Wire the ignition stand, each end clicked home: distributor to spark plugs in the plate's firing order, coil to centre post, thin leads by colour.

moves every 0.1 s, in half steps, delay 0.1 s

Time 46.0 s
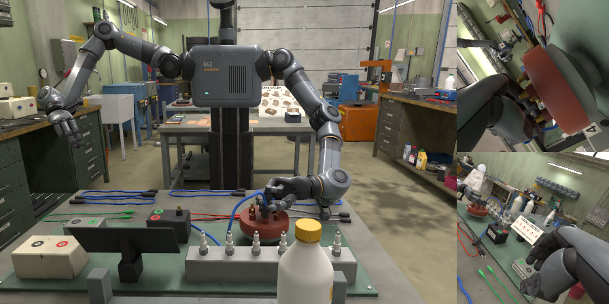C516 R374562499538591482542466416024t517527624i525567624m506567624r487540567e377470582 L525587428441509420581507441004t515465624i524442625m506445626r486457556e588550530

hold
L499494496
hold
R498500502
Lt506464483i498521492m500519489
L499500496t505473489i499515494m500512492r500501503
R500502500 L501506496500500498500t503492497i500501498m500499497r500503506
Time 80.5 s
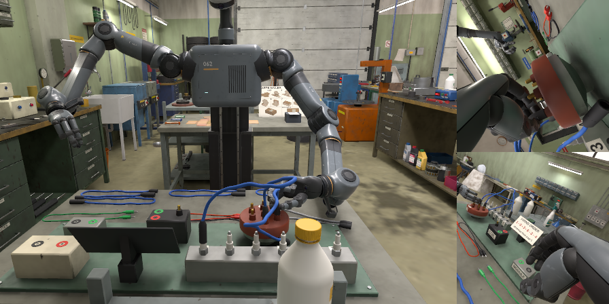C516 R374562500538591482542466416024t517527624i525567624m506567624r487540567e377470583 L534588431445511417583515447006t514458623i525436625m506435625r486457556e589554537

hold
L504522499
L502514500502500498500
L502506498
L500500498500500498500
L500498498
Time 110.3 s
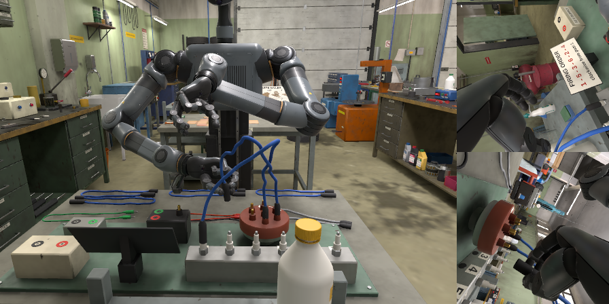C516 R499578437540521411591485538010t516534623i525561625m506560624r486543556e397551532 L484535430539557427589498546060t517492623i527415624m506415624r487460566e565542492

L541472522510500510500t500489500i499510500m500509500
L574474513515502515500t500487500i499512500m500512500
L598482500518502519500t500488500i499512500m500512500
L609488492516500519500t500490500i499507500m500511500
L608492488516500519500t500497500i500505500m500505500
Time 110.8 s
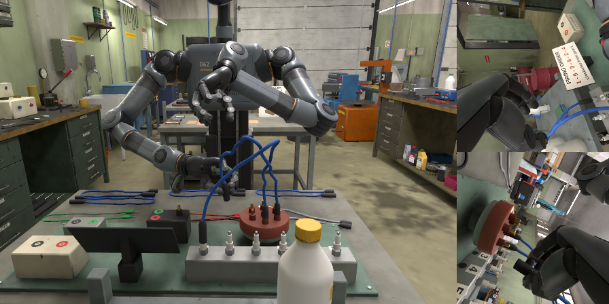C516 R499578437540521411591485538010t516534623i525561624m506560624r486543556e397551532 L498530433531568433589502545037t517480623i526427625m506426624r487460566e575544497

L608496488516500519500t500499500i500504500m500504500
L606498490518500519500t500498500
L607504496519500521500t500495499m500503499
L609510502519498523500t500499500m500501500
L608516508519498525500t500497500i500502500m500502500
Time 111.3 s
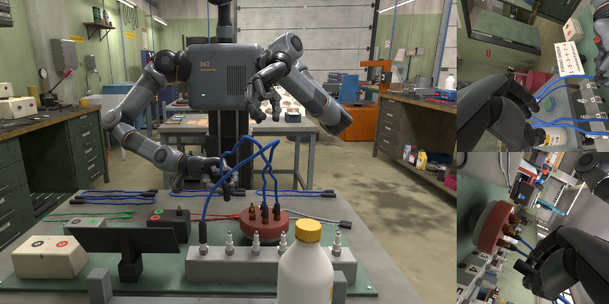C516 R499578437540521411591485538010t516534623i525561624m506560624r486543556e397551532 L527530431517582445588512545025t517474623i525433625m506433624r487460566e592547512

L605520513522498526500t501491498i500506499m500504499r500500498e519522561
L602526518522498528500t500500501i500499500m500499500r500500501
L599532524522498528500i500498500r500500501
L596538531520496527500
L591542536520494527500
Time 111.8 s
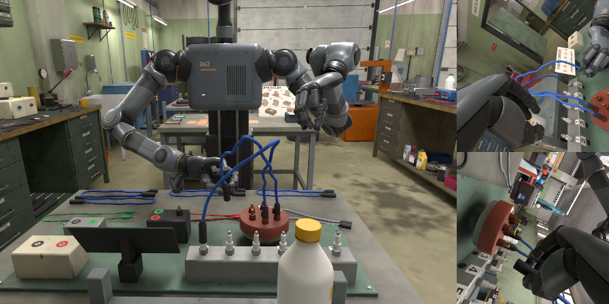C516 R499578437540521411591485538010t516534623i525561624m506560624r486543556e397551532 L554536436495593462583525550020t517471623i525434624m506434624r487460567e598552530

L587546543520492527500t500501500
L583550546519492525500e489522555
L581550546517490521500
L581548544517488521500
L585546544518486519500
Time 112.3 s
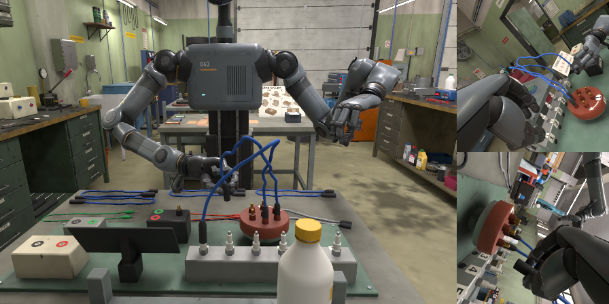C516 R499578437540521411591485538010t516534623i525561624m506560624r486543556e397551532 L577549448475594477572534560024t517473624i525433624m506433624r487460567e596558546

L588544541518484519500
L592540538518480517500
L591536534515478515500
L575526527510484508500
L555516517505492503500
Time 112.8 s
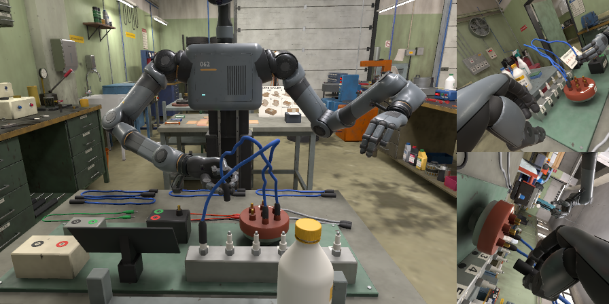C516 R499578437540521411591485538010t516534623i525561624m506560624r486543556e397551532 L600560459461591486554535576024t517473624i525433624m506433624r487460567e597558555

L528506508
L509502502502500500500
hold
hold
hold
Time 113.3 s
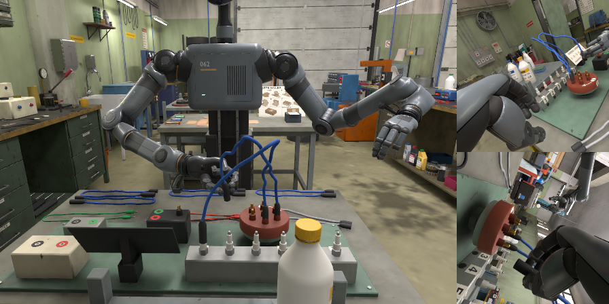C516 R499578437540521411591485538010t516534623i525561624m506560624r486543556e397551532 L608562461460591487551534579024t517473624i525433624m506433624r487460567e598557556

L500498500
R500498500e493504495 Le501512496
Re489512494 Le505522493
R500498500t506530487e489518494 Le509526492
Re489520494 Le511526494
Re489522494 Le511528494
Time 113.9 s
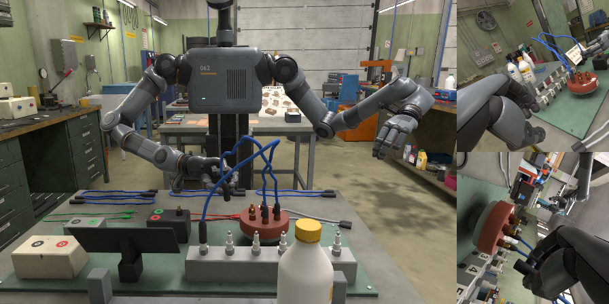C516 R499578437540521411591485538010t517534623i525561624m506560624r486543556e395553531 L608562461461591486551534579024t517473624i525433624m506433624r487460567e599561555

R500498502e489522494 Le511528492
Re490520492 Le511526492
Re492518493 Le511522492
R500500500e495516495 L500500500e507518494
R500502500e495510497 L500502500e505514497
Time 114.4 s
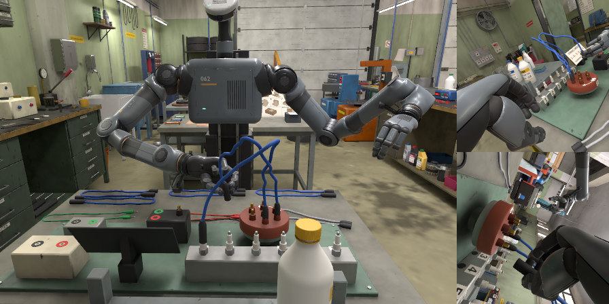C516 R499578437540521411591485537010t518533623i525560624m506560624r486543556e392559529 L608562461460591486551534579024t517473624i525433624m506433624r487460567e602568553

Re498506498
hold
hold
Rt503531486m500487493
hold
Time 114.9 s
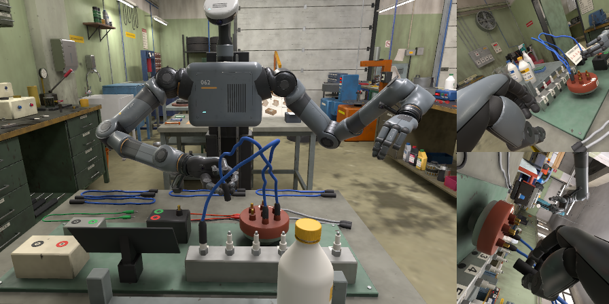C516 R499578437540521411592485537010t518533623i525560624m506560624r486543556e392560528 L608562461460591486551534579024t517473624i525433624m506433624r487460567e603570552

hold
R498488498498496502500
R495472495495492505500
R494470491490488510500
R491478486484482513500
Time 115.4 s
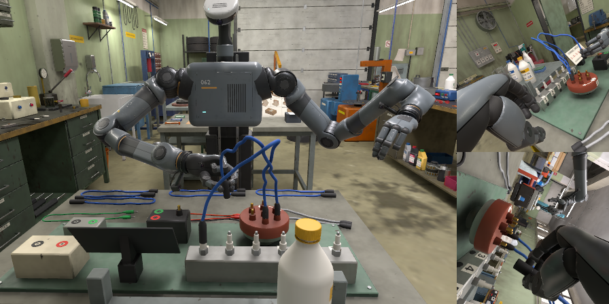C516 R498575436542520412591487540010t517533623i525560624m506560624r486543556e390556526 L608562461460591486551534579024t517473624i525433624m506433624r487460567e603570552

R486486481481478516500e485430458
R481492475481476516500e492434461
R475500468481476516500
R469504459481478516500
R471510449481478516500
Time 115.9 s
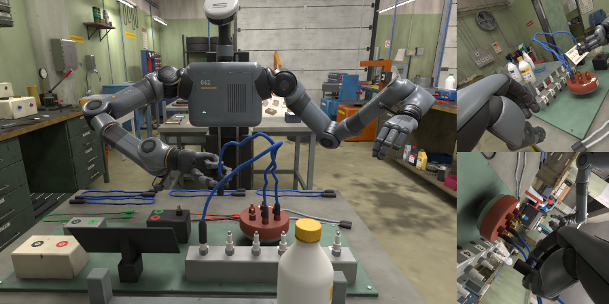C516 R494572431556513419581508558010t517533623i525560624m506560624r486543556e387539515 L608562461460591486551534579024t517473624i525433624m506433624r487460567e603570552

R477516439481476514500
R509512435486482509500 L500500500
R548506437493488504500
R578498453498496498500
R592490469503504493500
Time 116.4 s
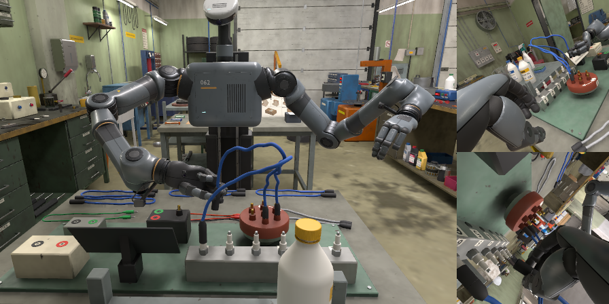C516 R495575415569509429568525569010t517533623i525560624m506560624r486543556e398535502 L608562461461591486551534579024t517473624i525433624m506433624r487460567e603570552

R596488478508510490500
R594492480514512487500e564522474
R591504475517516484500e571528479
R583514466519518482500
R564520466515516485500t505534485i498481493m500484493
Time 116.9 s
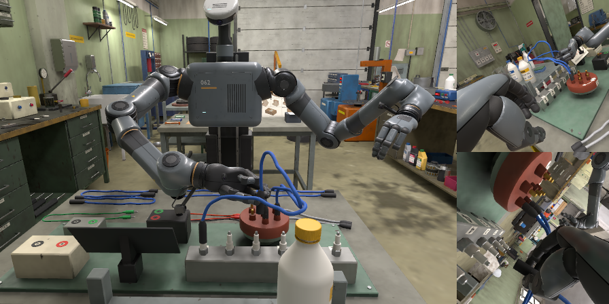C516 R520574408565508424575512565010t517533623i525560624m506560624r486543556e417541493 L608562461461591486551534579024t517473624i525433624m506433624r487460567e603570552

R541522471510512490500
R521514481
hold
Rt505534484i498479492m500482491
R501500496
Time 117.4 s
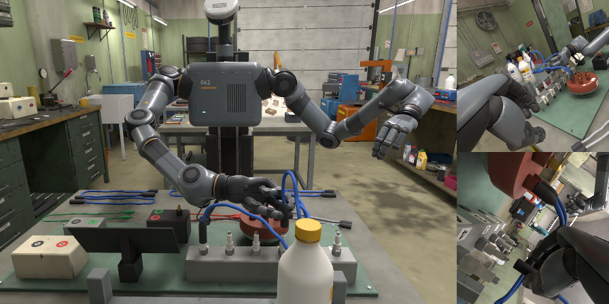C516 R530577402559509420580501560010t517534623i525561625m506560625r486543556e430546492 L608562461461591486551534579024t517473624i525433624m506433624r487460567e603570552

hold
hold
hold
R499506496505504503500
R496514493507504505500
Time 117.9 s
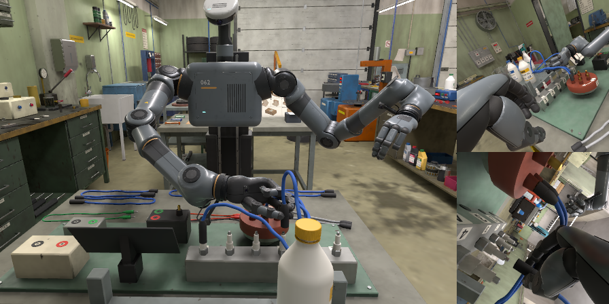C516 R530577402559509420580501560010t517534623i525561625m506560625r486543556e430546492 L608562461460591486551534579024t517473624i525433624m506433624r487460567e603570552

R499516494
R501514496
R502518498
R500522498
R500516500
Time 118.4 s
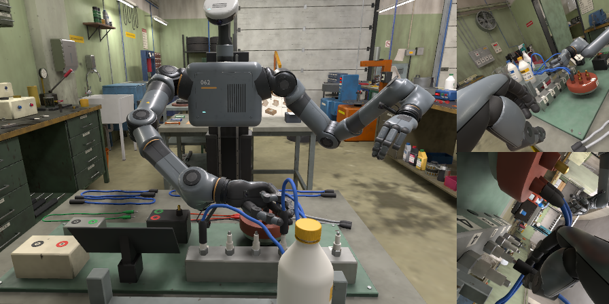C516 R529581401558513420581501559010t517534623i525561625m506560625r486543556e432546492 L608562461460591486551534579024t517473624i525433624m506433624r487460567e603570552

hold
hold
R500506498
hold
R500510498500502502500
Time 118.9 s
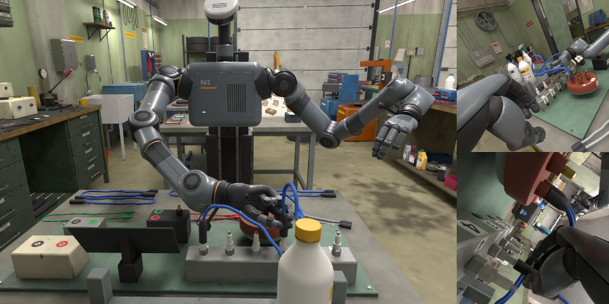C516 R529583401558513420581500559010t517534623i525561625m506560625r486543556e433547492 L608562461460591486551534579024t517473624i525433624m506433624r487460567e603570552

R498518498
R497526496
R497534496501500504500
R497540495
R494542493503502504500
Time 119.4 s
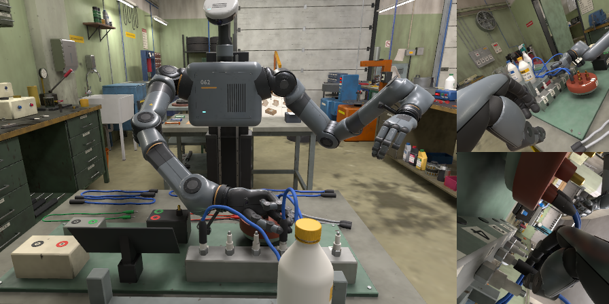C516 R530586401558513420581500559010t516534623i525561625m506560625r486543556e435548493 L608562462460591486551534579024t517473624i525433624m506433624r487460567e603570552

R492544493
hold
hold
hold
R496524493
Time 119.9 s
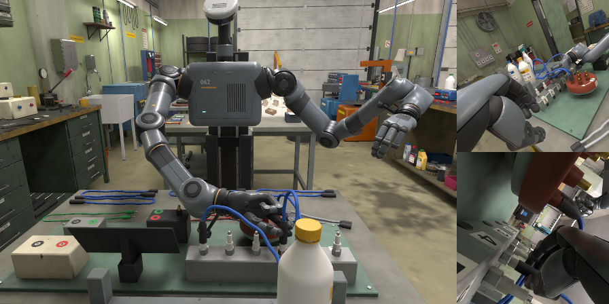C516 R530588401558513420581500559010t514534623i525561625m506561625r486543556e437549493 L608562462461591486551534579024t517473624i525433624m506433624r487460567e602570552

R497516495499502504500
R497508496
R499500496498500500500
R500498498
R500496498
